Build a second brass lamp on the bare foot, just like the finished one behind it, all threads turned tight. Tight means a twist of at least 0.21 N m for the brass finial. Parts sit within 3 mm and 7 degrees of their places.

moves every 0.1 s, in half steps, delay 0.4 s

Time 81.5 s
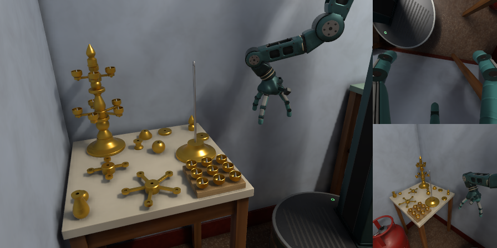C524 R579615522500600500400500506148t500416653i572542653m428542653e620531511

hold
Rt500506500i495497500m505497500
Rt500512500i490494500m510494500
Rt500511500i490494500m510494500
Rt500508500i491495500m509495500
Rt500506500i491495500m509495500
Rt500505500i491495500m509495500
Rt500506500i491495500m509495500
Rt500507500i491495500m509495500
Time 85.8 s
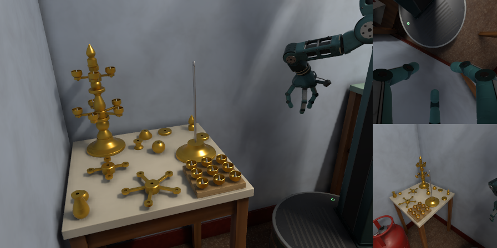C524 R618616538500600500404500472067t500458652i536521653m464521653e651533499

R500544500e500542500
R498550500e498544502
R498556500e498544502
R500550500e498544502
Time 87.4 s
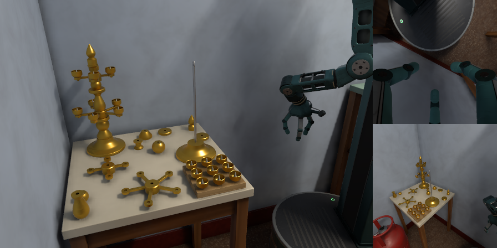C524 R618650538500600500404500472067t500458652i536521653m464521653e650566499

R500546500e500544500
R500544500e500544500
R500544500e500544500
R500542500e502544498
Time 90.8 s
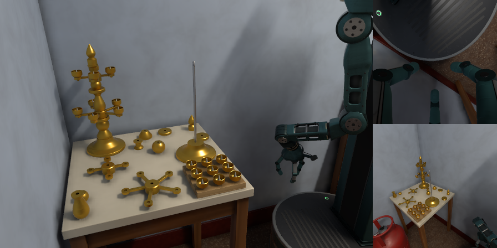C524 R612698530500600500412500453067t500458652i536521653m464521653e653615497

B504500507
R502500501 B514500500
B528500499
B543500499
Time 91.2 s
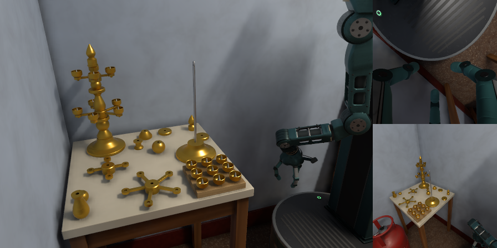C524 R609698523500600500419500441067t500458652i536521653m464521653e654615497

B554500499
B561500500
B562500500
B559500500
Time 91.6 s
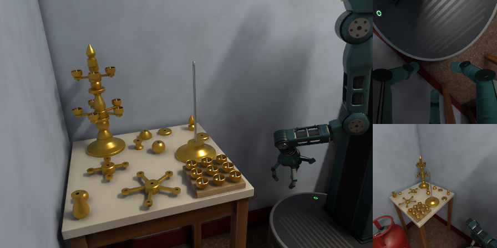C524 R603698521500600500420500441067t500458652i536521653m464521653e644615494

B551500500
B540500500
B527500500
hold
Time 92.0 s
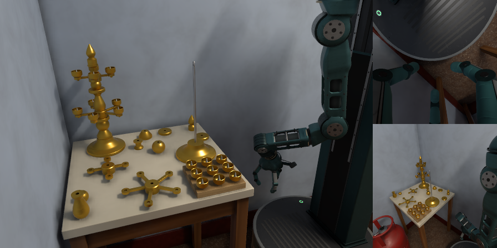C524 R578698514500600500419500441067t500458652i536521653m464521653e620615487

hold
hold
hold
hold
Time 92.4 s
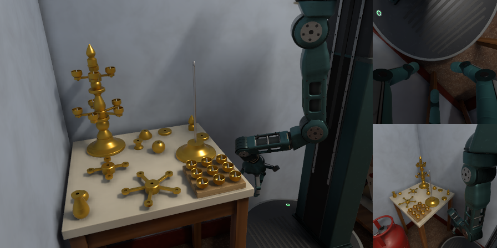C524 R563698509501600500419501441067t500458652i536521653m464521653e608615483

hold
R490480506501496503500
R479456514500494504500
R466428523500490509500
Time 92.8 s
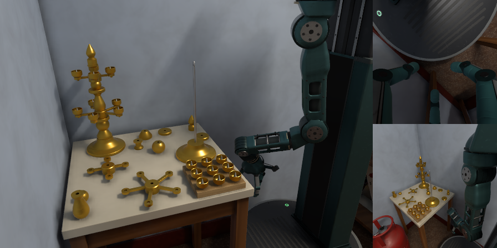C524 R564698510500600500419500441067t500458652i536521653m464521653e609615483

R457406527501486512500
R453392530503482515500
R452388532505482516500
R452386532506482519500
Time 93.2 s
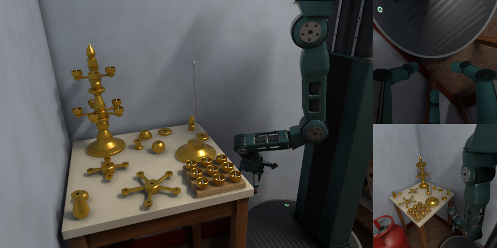C524 R560689512497600500422497437067t500458652i536521653m464521653e609615483

R451386531506480519500
R450386528510478521500
R447386529511476522500
R442390526514474521500
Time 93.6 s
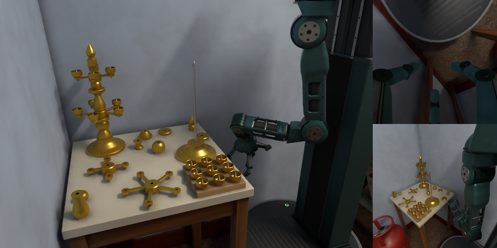C524 R551670518487599501430492429067t500458652i536521653m464521653e608615482

R436392524515472519500
R430398518515470519500
R420404515516466517500
R408416509518464514500
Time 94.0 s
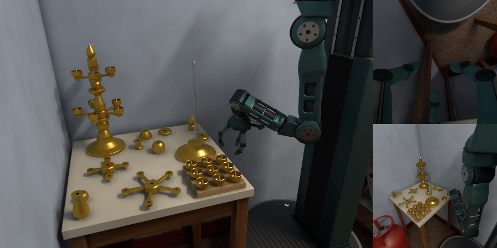C524 R539643525470595505446488417067t500458652i536521653m464521653e601616485

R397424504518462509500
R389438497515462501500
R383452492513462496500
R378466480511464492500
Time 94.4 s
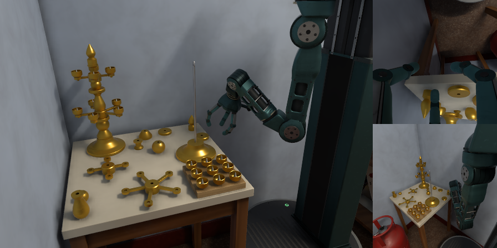C524 R525625528459591507465492407067t500458652i536521653m464521653e585615490

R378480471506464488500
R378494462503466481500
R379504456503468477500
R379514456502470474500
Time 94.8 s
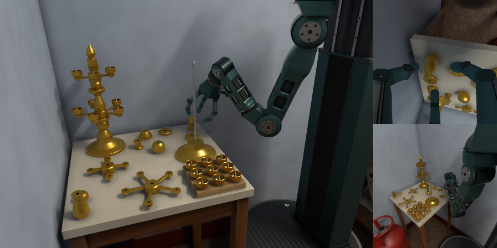C524 R501613527458590506492502400067t500458652i536521653m464521653e564610495

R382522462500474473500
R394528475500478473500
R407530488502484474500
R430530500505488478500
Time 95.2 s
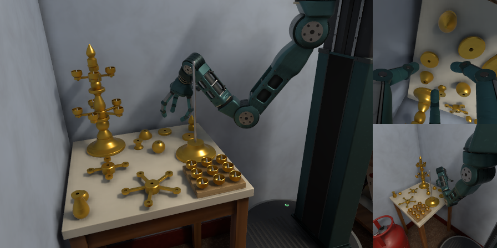C524 R476612519471596500516505401067t500458652i536521653m464521653e543598494

R451528504505490482500
R470524505504494488500
R484518505502496492500
R494510504
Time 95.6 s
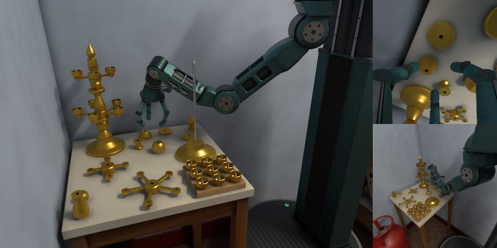C524 R454618515493600498532500405067t500458652i536521653m464521653e526581493

hold
hold
hold
hold
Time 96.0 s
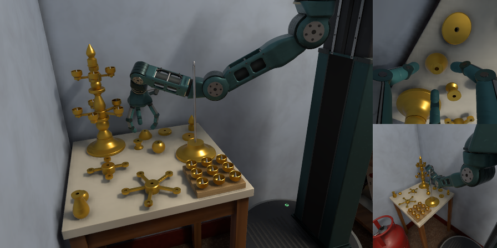C524 R450622516501600500536499407067t500458652i536521653m464521653e521574494

R506514501
R513526502502500501500
R514536503
R509538500
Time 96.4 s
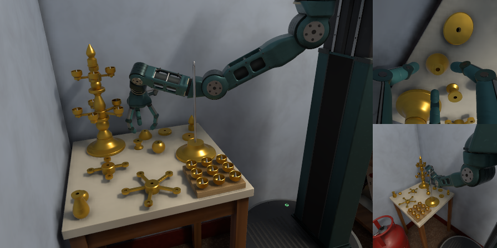C524 R450622516500600500536500407067t500458652i536521653m464521653e521574494

R504532500500502500500
R502522501
R500508500500500500500
hold
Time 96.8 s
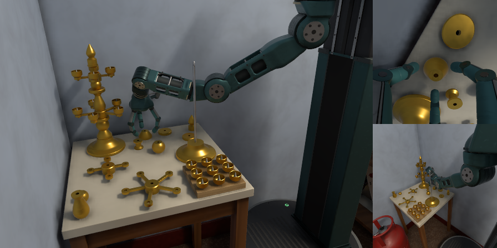C524 R452627516500600500536501407067t500458652i536521653m464521653e524578493

R500502500
hold
Rt500503500i497498500m503498500
Rt500508500i493496500m507496500
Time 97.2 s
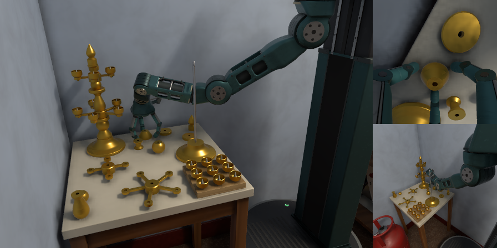C524 R452631516500600500535500406067t500458652i536521653m464521653e524579493

Rt500512500i489494500m511494500
Rt500503499i496497499m504498499
Rt500509497i487492495m513492495
Rt500519493i476486489m524486489
Rt500525490i470483484m530482484
hold
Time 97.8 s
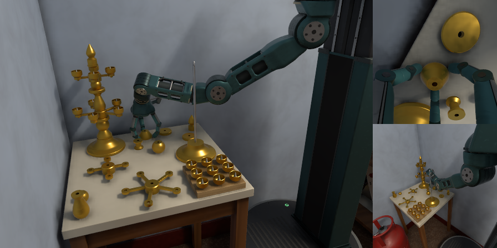C524 R452631516500600500535500406052t500466653i530517653m470517653e524579493

hold
R500478500
R501452498500502500500
R508420497497506501500
R516404495495512497500t500513495i481489490m516491492
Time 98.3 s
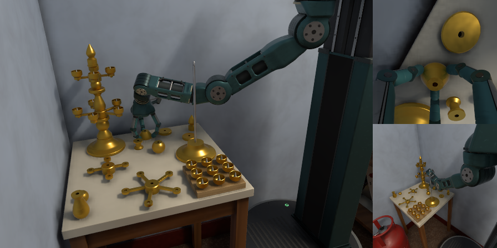C524 R453631516500600500535500407048t500468651i528516651m472516651e524579493

R517386493495514497500t500483509i517510511m482511511
R513374493495514497500t500483509i518510511m481511511
R508394493496510500500t500485506i516509508m483510509
R502442496t500496501
